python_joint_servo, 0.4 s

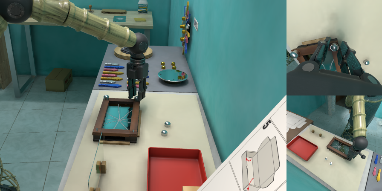R joints 136 -11 25 72 -11 -63 150, 834 118 86, 1 0 -100, 87 -48 0, 32. Torso joints 407. Base. Camera 866 -1094 694, 0 89 -45, 100 2 3
arm.servo_j([2.377, -0.198, 0.438, 1.265, -0.184, -1.105, 2.610])
arm.gripper.move(0.032)
torso.move(0.407)
base.move(0.000, 0.000, 0.000)

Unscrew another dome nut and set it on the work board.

arm.servo_j([2.372, -0.200, 0.435, 1.268, -0.183, -1.097, 2.609])
arm.gripper.move(0.008)
